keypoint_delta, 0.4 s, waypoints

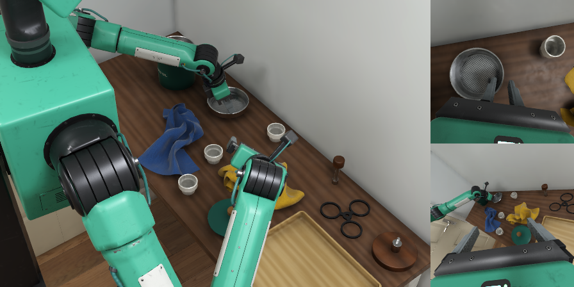R 84 1031 996, 0 54 84, 86 43 -27, 110. L 38 1327 1494, 35 93 9, 25 0 -97, 27. Base. Camera 1386, 0 71 71, 100 1 0

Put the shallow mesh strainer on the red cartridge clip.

R500500500 L510529503499500500500500500 B500500500
